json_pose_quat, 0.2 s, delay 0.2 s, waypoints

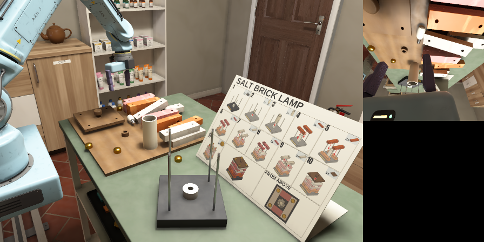R 533 263 168, 0 -14 -99, 95 31 -4, 72. Base. Camera 119 -720 544, 51 73 -46, 83 -56 2
{"arm": {"position": [0.533, 0.263, 0.168], "rotation": [0.043, 0.584, 0.808, -0.058], "gripper": 0.072}, "base": [0.000, 0.000, 0.000]}

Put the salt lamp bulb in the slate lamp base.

{"arm": {"position": [0.527, 0.255, 0.130], "rotation": [0.024, 0.383, 0.923, -0.034]}}
